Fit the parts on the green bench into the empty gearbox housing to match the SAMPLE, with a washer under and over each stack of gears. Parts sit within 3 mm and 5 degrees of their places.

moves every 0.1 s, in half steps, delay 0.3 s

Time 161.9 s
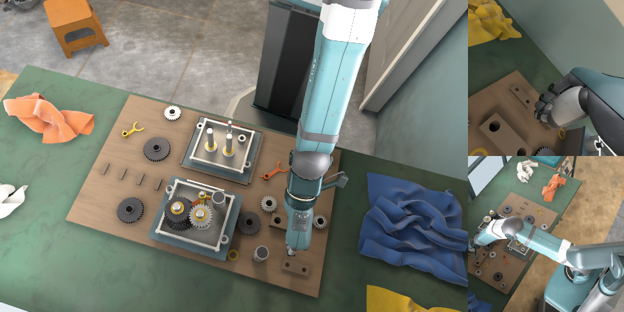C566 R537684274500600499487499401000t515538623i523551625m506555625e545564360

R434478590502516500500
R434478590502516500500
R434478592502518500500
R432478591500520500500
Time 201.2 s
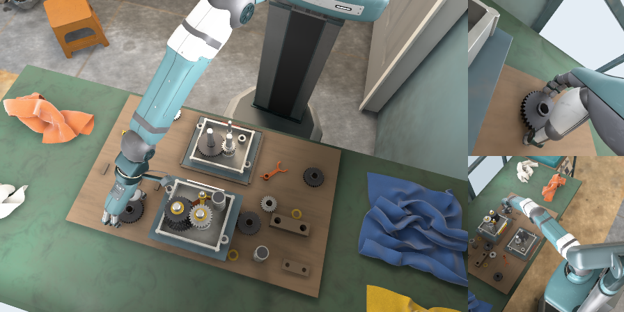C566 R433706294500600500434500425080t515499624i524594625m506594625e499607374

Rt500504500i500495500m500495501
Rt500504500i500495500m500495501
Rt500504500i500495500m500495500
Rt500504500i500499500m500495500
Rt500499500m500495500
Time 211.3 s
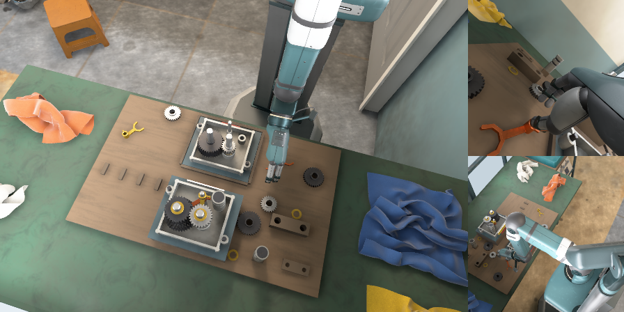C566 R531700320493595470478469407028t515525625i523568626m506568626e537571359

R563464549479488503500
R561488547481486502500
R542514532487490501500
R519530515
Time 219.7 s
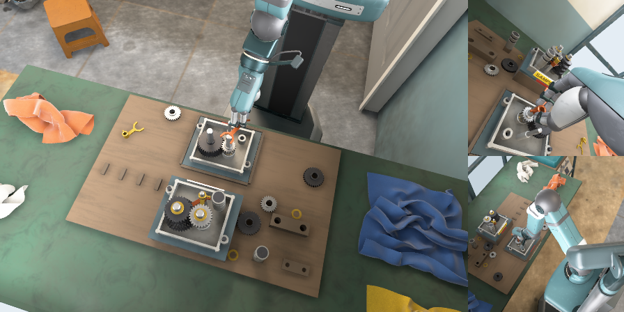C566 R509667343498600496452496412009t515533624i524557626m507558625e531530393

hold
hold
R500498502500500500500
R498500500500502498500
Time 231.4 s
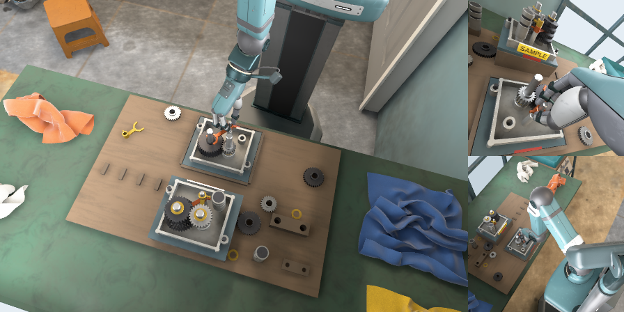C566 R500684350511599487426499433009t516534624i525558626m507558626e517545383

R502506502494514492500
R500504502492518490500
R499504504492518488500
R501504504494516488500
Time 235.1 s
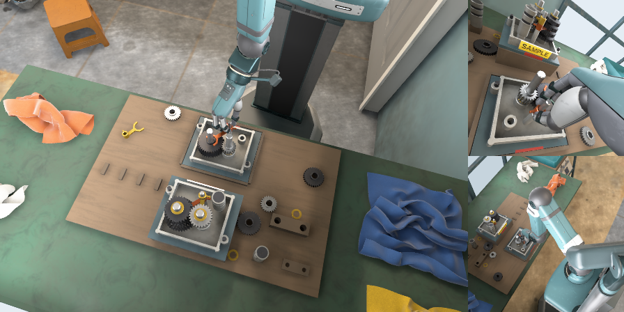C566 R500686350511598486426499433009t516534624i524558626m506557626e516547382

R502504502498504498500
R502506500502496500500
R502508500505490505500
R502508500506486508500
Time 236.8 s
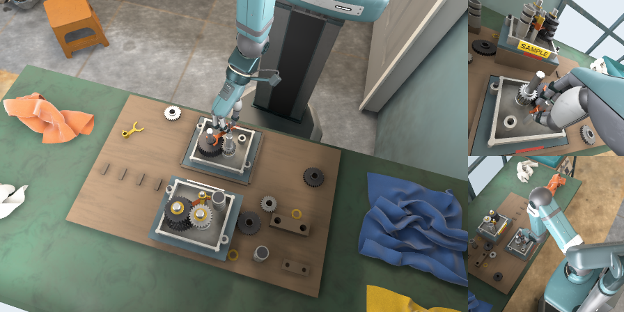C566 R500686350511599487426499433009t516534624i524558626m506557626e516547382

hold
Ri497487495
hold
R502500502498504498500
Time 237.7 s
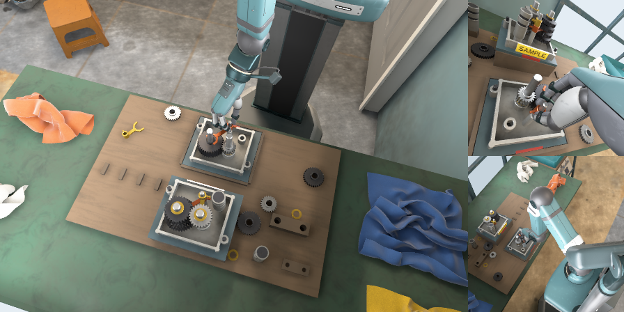C566 R500684350512598485424500435009t515534624i524558626m506557626e517545383

hold
R502504502498502498500
R502506502499506496500
R502506502
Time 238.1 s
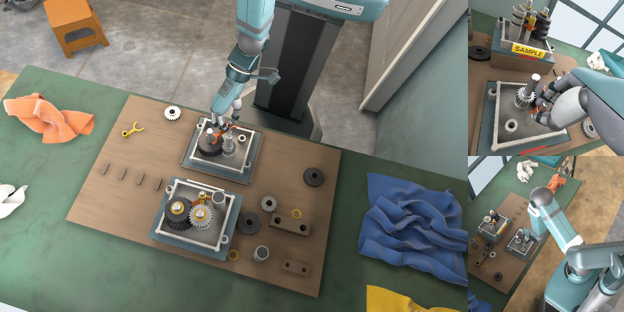C566 R500685350514597482421500439009t515534624i524558626m506557626e516546383

R502506502
R502508502498502498500
R502510502
R502510502
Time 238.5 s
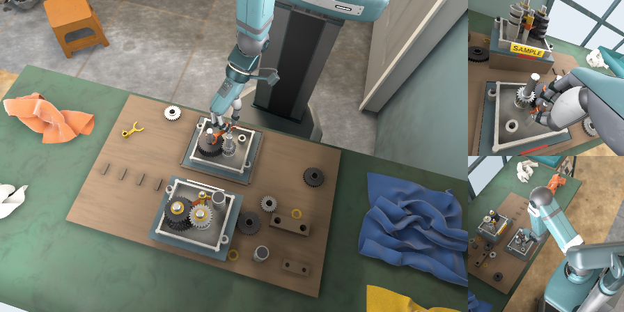C566 R500685350515597481419501441009t515534624i524558626m506557625e516546383

R502508500
R502508500
R502510500
R502510500500498500500
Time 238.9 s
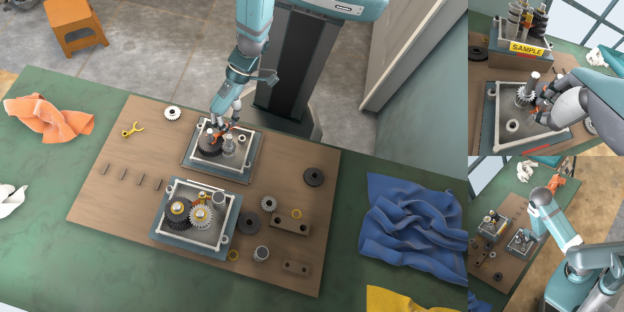C566 R500686350516597480418501442009t516534624i524558626m506557625e515548382

hold
hold
hold
Rt501507498i499494498m500498500
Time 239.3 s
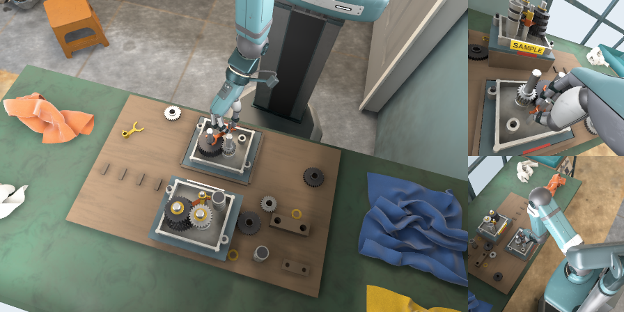C566 R500688350515597480419501442009t516534624i524558626m506557625e515549381

Rt499500500i500499500m500499500
Rt500498500i500502500m500502500
Rt500496500i500504500m500505500
hold
Rt500498500
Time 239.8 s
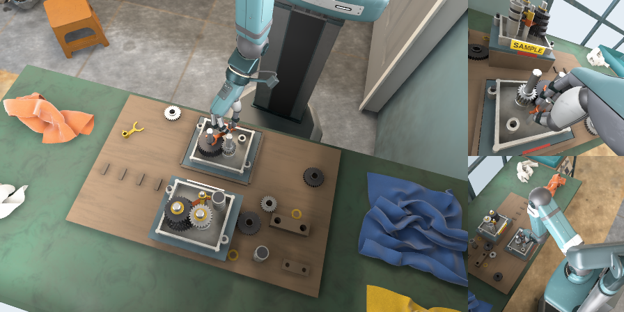C566 R500688350515597480419501442011t515532624i525559626m506557625e515549381

Rt500501500i499501500m500503501
R500502500500500500500
Rm500503501
hold
R500492500m500503502
R500476500m500504502
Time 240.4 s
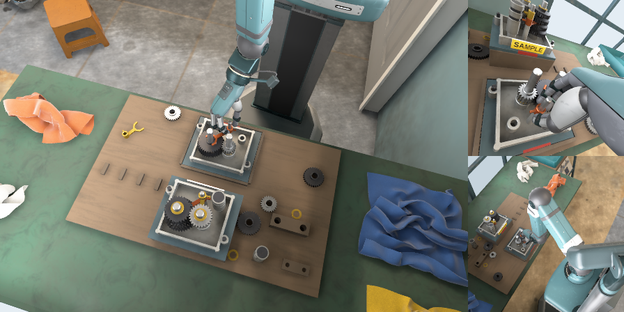C566 R500688350515597480419501442017t515530624i524562626m506560624e515549381

R501452494500498502500m500501501
R505428489497494503500i500502499m500501499
R514416473496488507500t500499500i500501499
R524420448494482509500
R534444424493476511500
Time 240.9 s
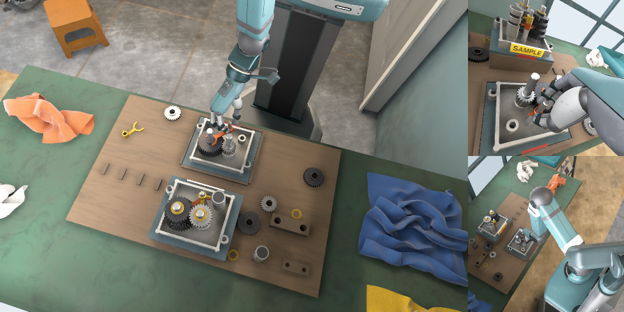C566 R500683349515597480419501441018t515531624i524563626m506564626e517545384

R540474405491472510500m501500500
R546502398491472512500
R546520398489472512500
R547530400489474512500
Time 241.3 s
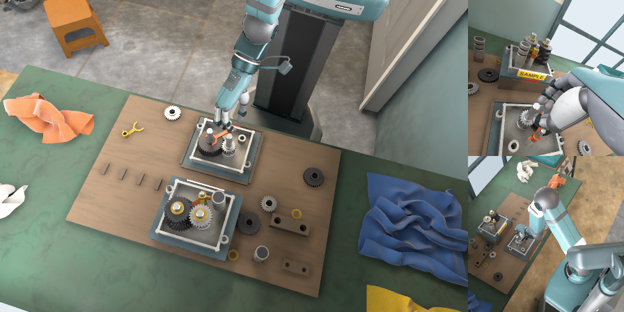C566 R504668340511597478427493432019t515530624i524564625m506564625e527534390

R547534400489476512500
R547536402490478510500
R545540402490480510500
R541546409490482510500
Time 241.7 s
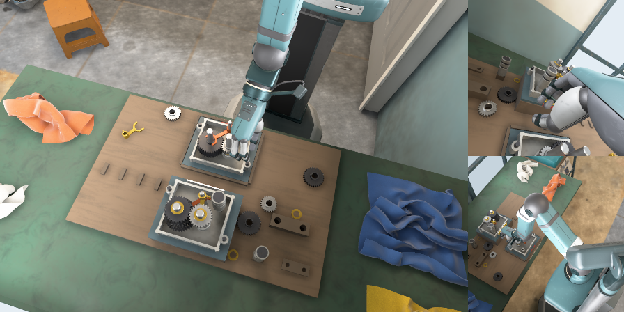C566 R513670320508596474442483420019t515530624i524564625m507564625e531540380

R537554420490484508500
R527556443493490505500
R515556471
R506542491498498502500
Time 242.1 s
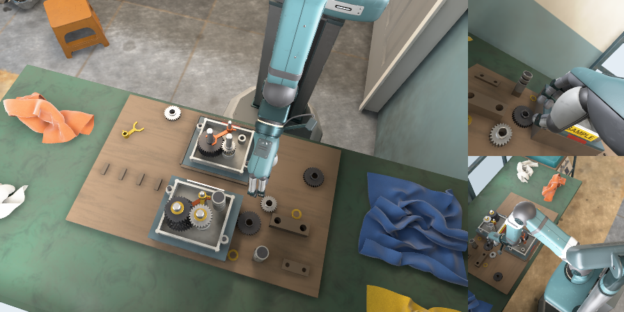C566 R521678300505595469456474414019t515530624i524564625m507564625e535553369

hold
hold
hold
R500484500t500487500i500513500m500512500
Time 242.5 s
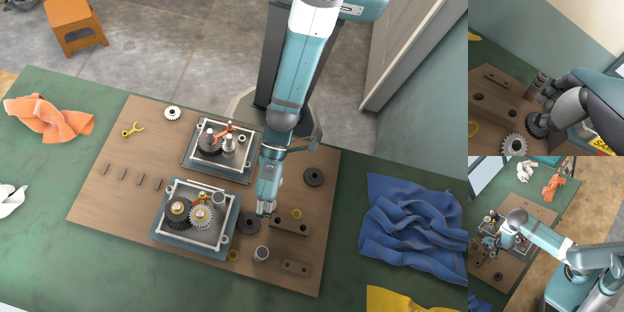C566 R525689292505594467461471413019t515530624i524564625m507564625e537564362

R500474500t500483500i500517500m500517500
R500492500
R500518500
R498524500
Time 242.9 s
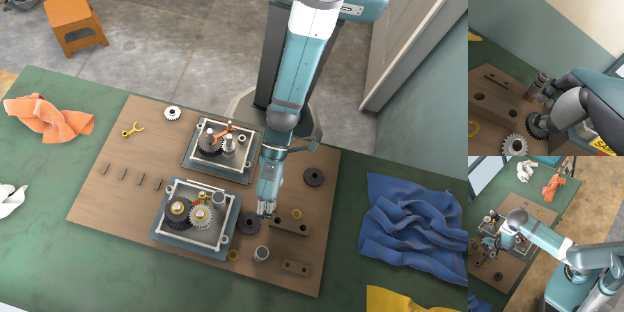C566 R525687292504594466462470413031t515524624i524570625m507570625e537564362

hold
hold
hold
R500522500
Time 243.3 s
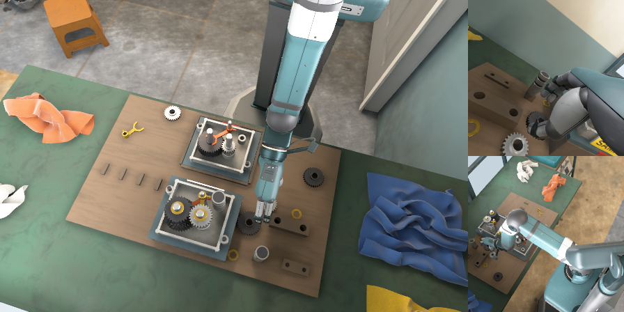C566 R525689292504594466462470413053t515513624i524581625m507581625e537565362

R500542500
R500550500
R500544500
R500534502
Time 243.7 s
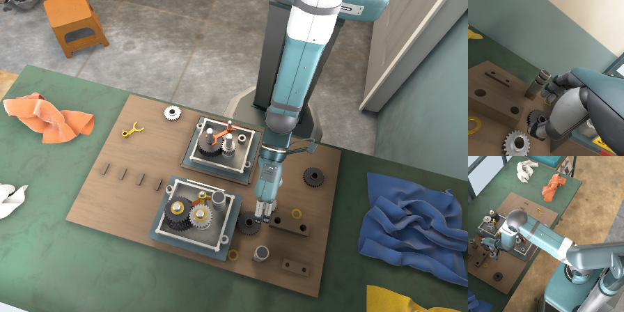C566 R525692292504594466462471413053t515513624i524581625m507581625e536566361

R501524504
R499512514
R500504529500502500500
R499500539
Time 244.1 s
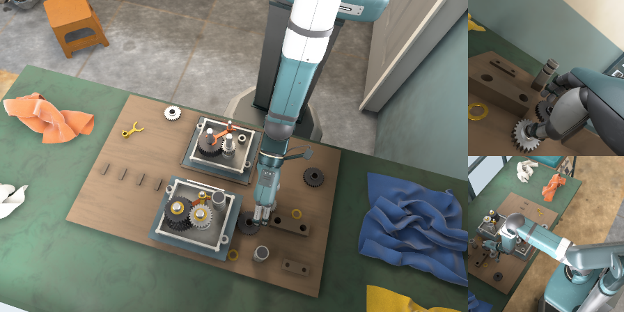C566 R525700292504594466462470413053t515513624i524581625m507581625e536574358

R500500537500502500500
R499498522t499498501
R500492508
R502476502508498502500
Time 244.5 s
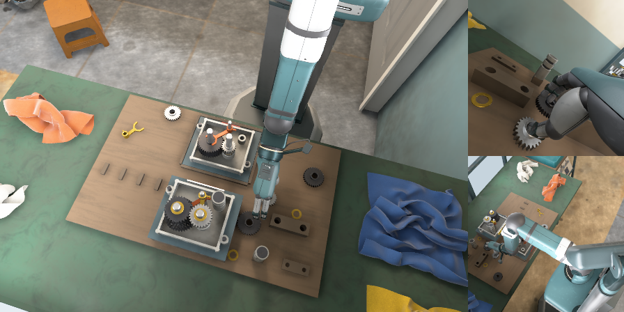C566 R525701298504594466461470413052t516514624i524581625m507581625e535574358

R502462502518494504500
R505458503533486508500
R510464509545478508500t500501499
R516462520541478507500
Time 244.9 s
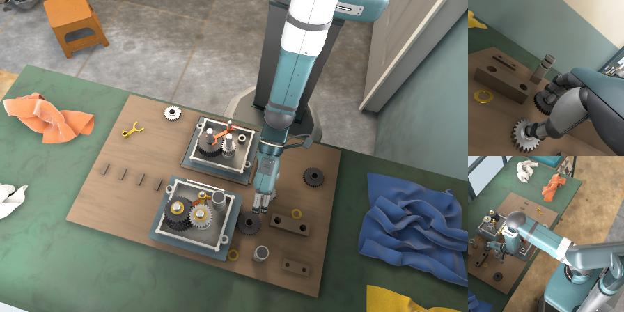C566 R525698300504595469462473412054t515512625i524581625m507581625e535572359

R518466531530484505500
R515492526516492502500
R508518510
R502524500
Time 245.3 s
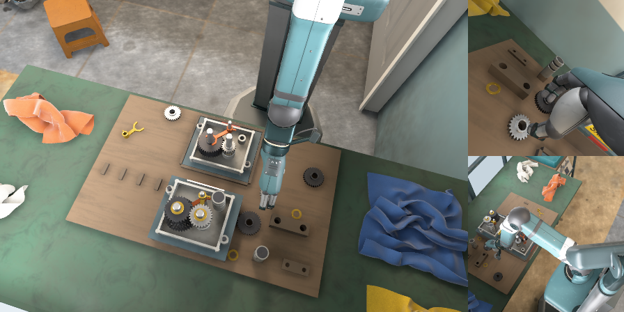C566 R527691304500600495475496403053t515513624i524581625m507581625e538558365

hold
hold
R500500502
R500504500
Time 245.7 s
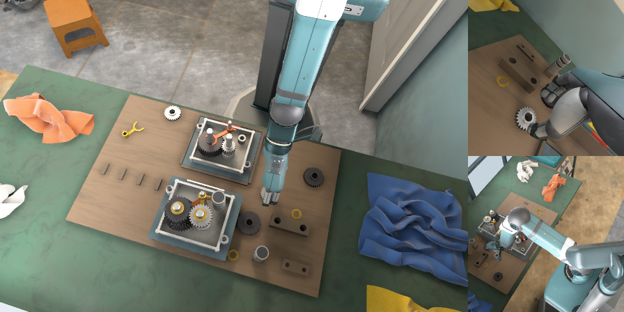C566 R529693306500600500477500403053t515513624i524581625m507581625e538557365

R500524502
R500542502
R500554502
R500554500
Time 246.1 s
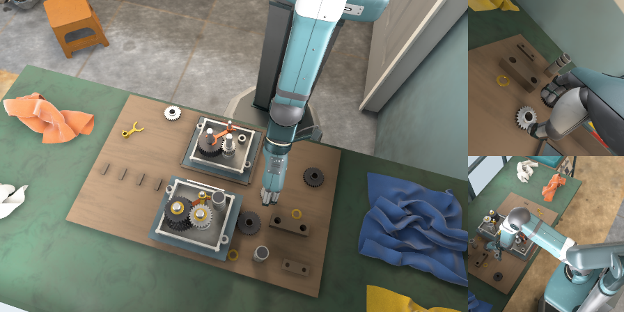C566 R529693306500600500477500403053t515513624i524581625m507581625e538558365

R500542500
R500528500
R500514502
hold
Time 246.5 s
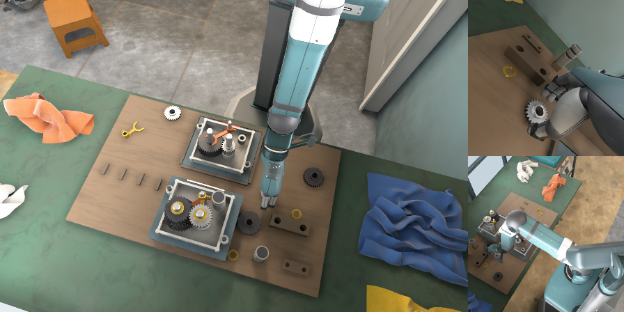C566 R528704307500600500477500403053t515513624i524581625m507581625e537566361

hold
Rt500505500i500495500m500495500
hold
Ri500495500
Rt500504500i500496500m500496500
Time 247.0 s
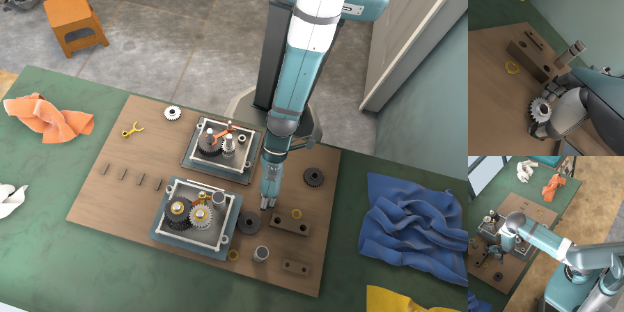C566 R528706307500600500477500403053t515513624i524581625m507581625e537569360

Rt500504500i500495500m500496500
Rt500504500m500496500
Rt500504500i500495500m500496500
Rt500504500i500495500m500496500
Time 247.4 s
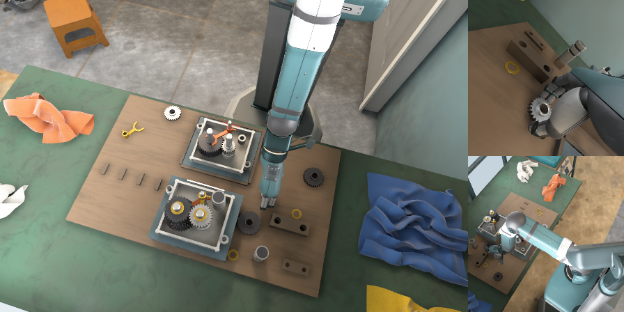C566 R528706307500600500477500403045t515516624i524576625m507576625e537569360

Rt500505500m500496500
Rt500501500i500499500m499500500
Rt501507499i500497499m499498499
Rt501513498i499494499m500495499
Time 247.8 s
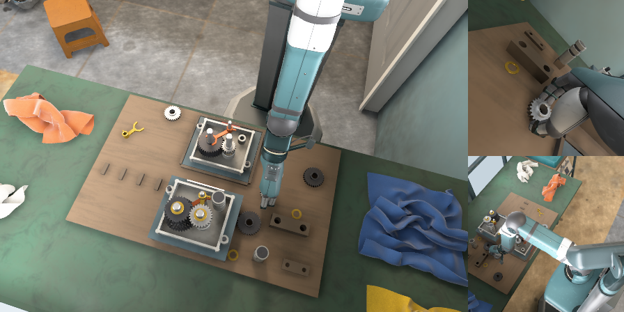C566 R528706307500600500477500403038t515518624i524572625m507571625e537569360

R500502500t501518496i499492498m500492497
R500490500t501517497m500493498
R498472502t501517496i499491498m500492497
R487446513500502500500t501514497i499492498m500493498
R473426527500506500500t501512498i499493499m500495499
R460418542500510500500t501513498m500494499
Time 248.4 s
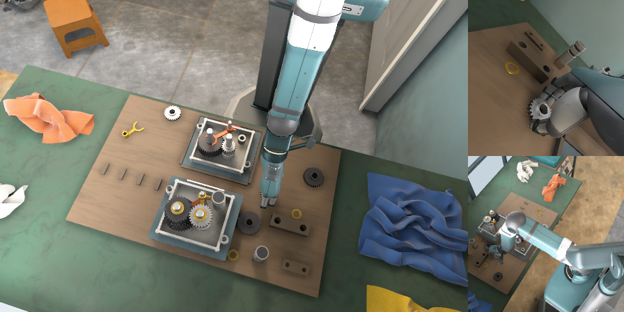C566 R529705307500600500477500403035t515520624i524571625m506570625e537568360

R449418554500514500500t501515497i499492498m500493498
R443422561500516500500t501517497i499491498m500492497
R440422564500518500500
R438426566502518500500
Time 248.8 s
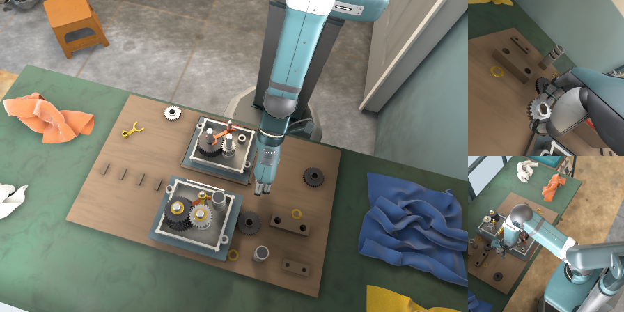C566 R524693312500600500473500404036t515520624i524571625m507570625e535556366

R436430565502520500500
R436440565502520500500
R439454562502520500500
R455486545502514500500
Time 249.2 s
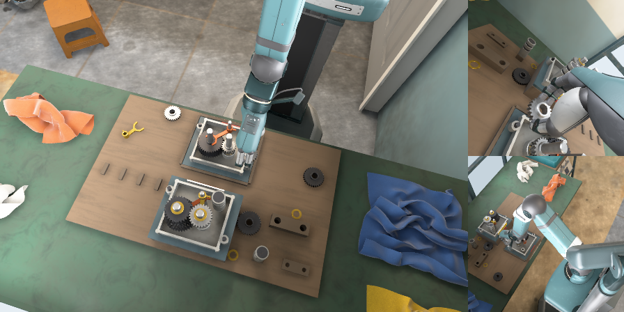C566 R511675326500600499460499408035t515520624i524570625m507570625e531541379

R473516527502508500500
R488522509
R493510503
hold
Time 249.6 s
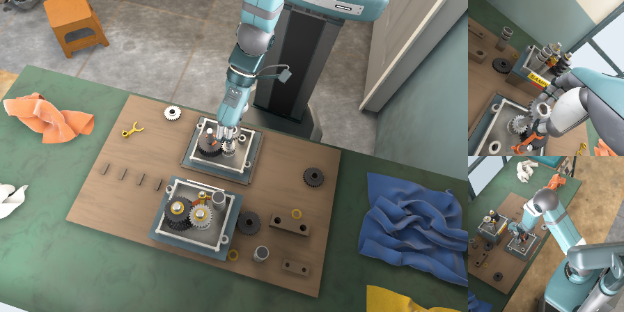C566 R501669336500600500450500414035t515520624i524570625m507570625e528533390

hold
R498508500
R498516500
R500524500
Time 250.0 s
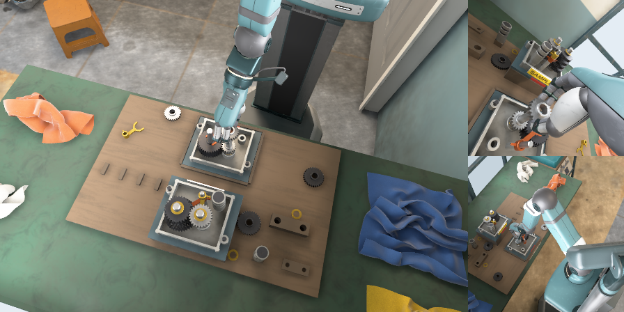C566 R500671337500600500449500414035t515520624i524570625m507570625e526535389

R500528500
R500536500
R500544502
R500548502
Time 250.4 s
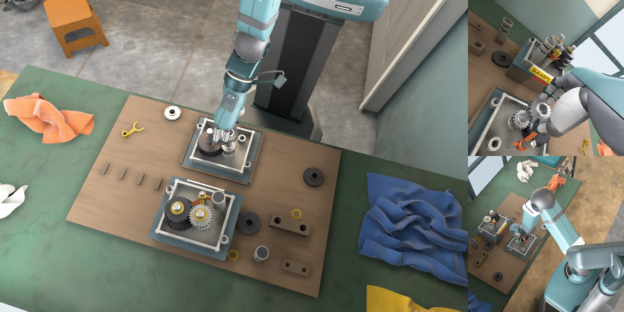C566 R500675337500600500449500414035t515520624i524570625m507570625e525537387

R500546500
R500534500
R500522500
hold
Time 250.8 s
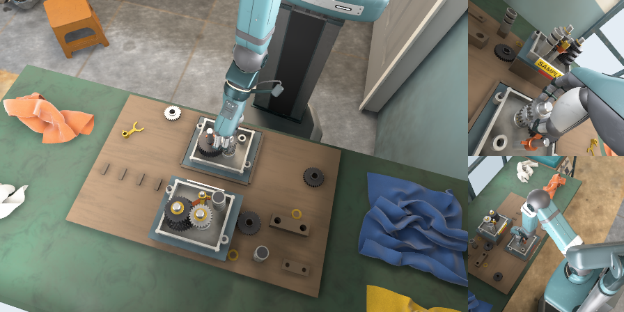C566 R500684337500600500449500414035t515520624i524570625m507570625e522544381

hold
hold
R500500500t501509498i499496499m500496499
Rt501500500i500499500m500499500
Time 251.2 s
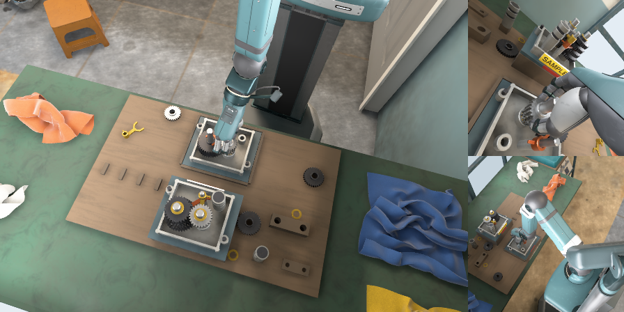C566 R500688337500600500449500414035t515520624i524570625m507570625e520548378

Rt500498500i500502500m500502500
Rt500496500i500504500m500504500
Rt500495500i500507500m500508500
Ri500506500
Rt500499500
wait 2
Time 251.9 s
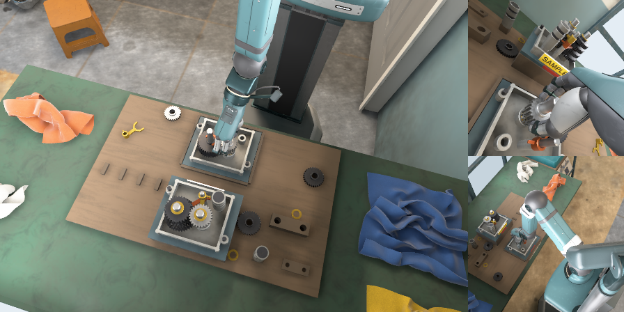C566 R500688337500600500449500414041t515517624i524573625m507573625e520548378

Rt500501500
R500490500
R502474498
R514464483500496500500
R537464455500488500500
R557474429500480500500
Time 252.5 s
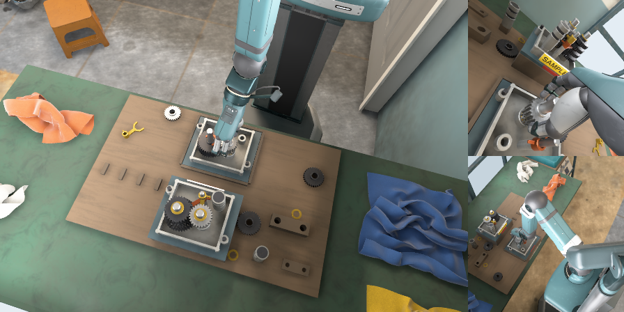C566 R500687337500600500449500414049t515515624i524578625m507579625e520548379

R570490411500476500500
R565502402500478500500
R551508395500482500500
R530508386498486500500
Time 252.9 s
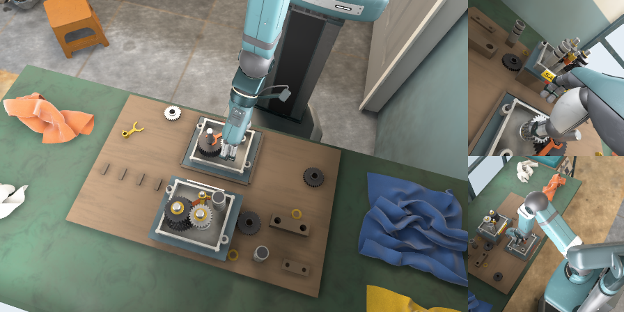C566 R506680329500600500456500410048t515515624i524578625m507579625e527543379

R512510384498490500500
R499520389
R493532398498496500500
R493544424
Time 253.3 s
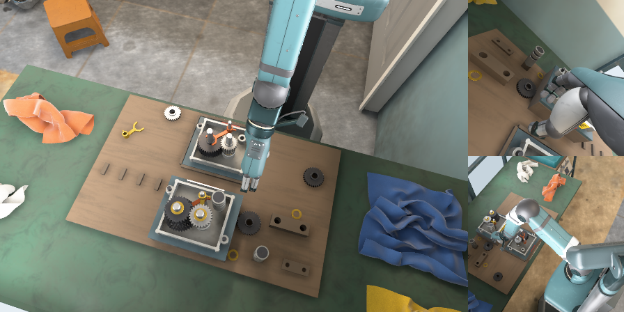C566 R516681308500600500469500405048t515515624i524578625m507579625e533549372

R495550460
R499542487
hold
hold
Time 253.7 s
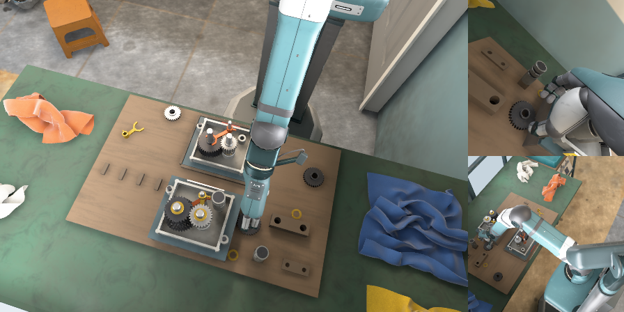C566 R515687288500600501472501404048t515515624i524578625m507579625e534562364

R500500502500500500500
hold
hold
R496524499t500488500i500512500m500512500
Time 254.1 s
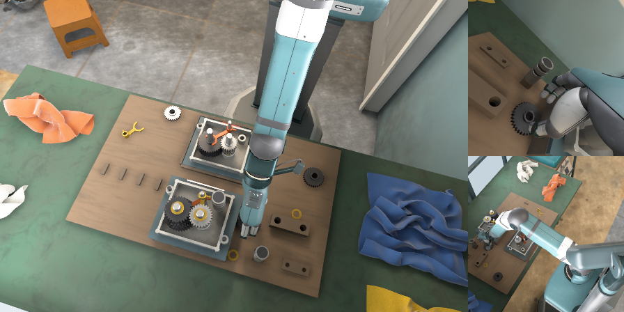C566 R515693286500600500472500404048t515515624i524578625m507579625e533567362

R496546499
R496558499
R498552498
R500542500t500498500
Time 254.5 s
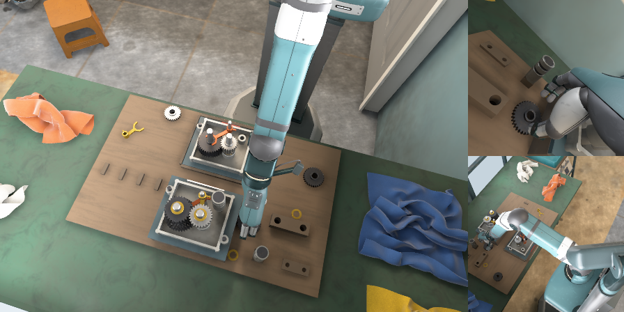C566 R515696286500600500472500404060t515510625i524585626m507585625e533568361

R500528502
R500514500
hold
hold
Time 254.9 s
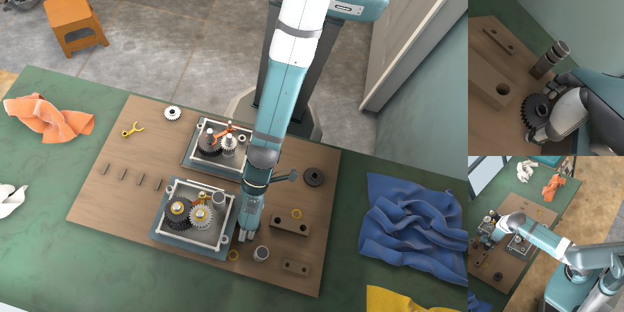C566 R515705286500600500472500404072t515503624i524590625m507590625e532577359

Rt500505500i500495500m500495500
hold
Ri500495500
Rt500505500i500495500m500495500
Rt500505500i500495500m500495500
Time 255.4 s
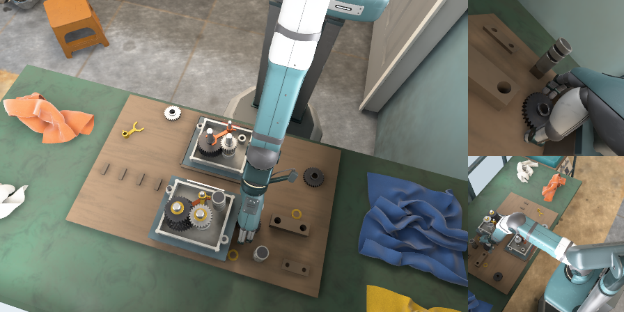C566 R514706286500600500472500404072t515503624i524589625m507590625e532578358

Rt500505500i500495500
Rt500505500i500499500m500495500
Rt500505500
Rt500505500m500500501
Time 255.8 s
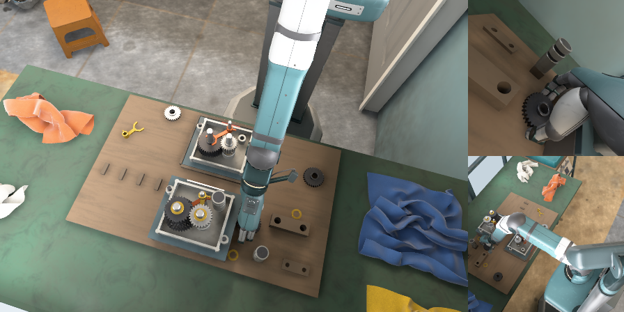C566 R514706286500600500472500404062t515507624i524584625m507584625e532578358

Ri499498500m500499500
Rt501510500i499494500m500495500
Rt501517499i499491500m499492499
R500496502t501518498i499491499m499491498
R500482502t501519498i499491499m500491498
R498458500i499490499
R498430500m500491498
R500408502
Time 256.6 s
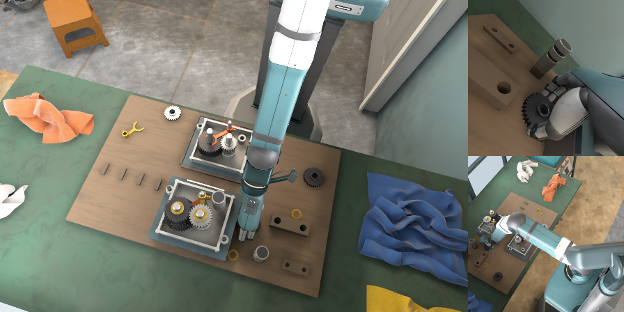C566 R515706286500600500472500404056t515510624i524581626m506581625e532578358

R499396504
R497400520500502500500
R495414550500504500500
R490438578500506500500
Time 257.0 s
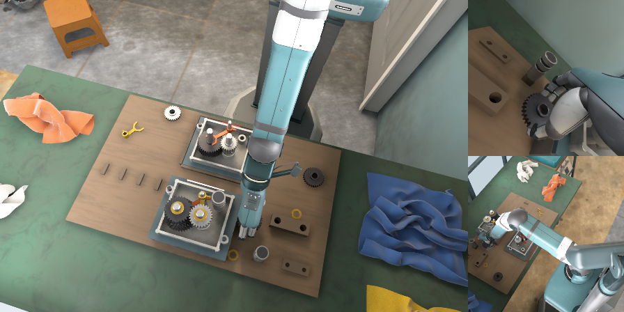C566 R514694286500600500472500404055t515511624i524581625m506581625e533568361

R484460595502508498500
R477476601502512498500
R466480603502514500500
R458480601500516500500
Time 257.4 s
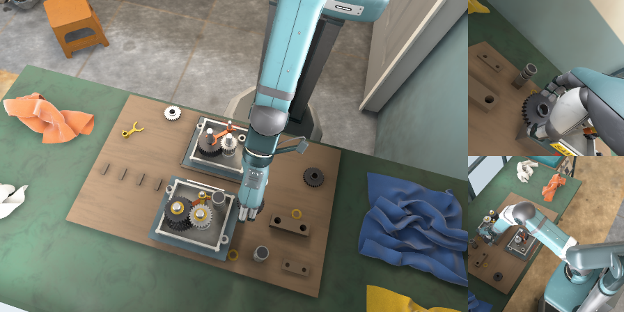C566 R513677295500600499469499405055t515511624i524581625m506581625e534551370

R451478598502518500500
R442480593502520500500
R432480589502522500500
R428482582502524500500
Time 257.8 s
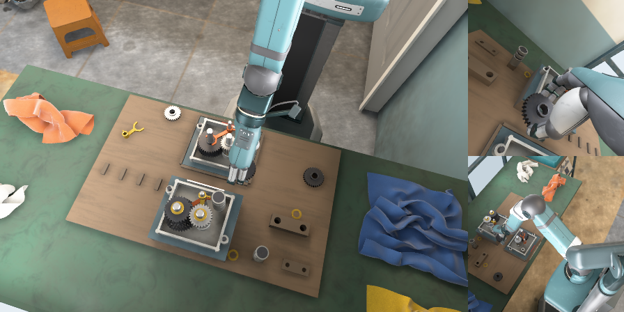C566 R507672315500600499460499408055t515511624i524581625m506581625e531541380

R428482574502524500500t500518498i499491499
R440496556502518500500
R464516533502510500500
R482524514
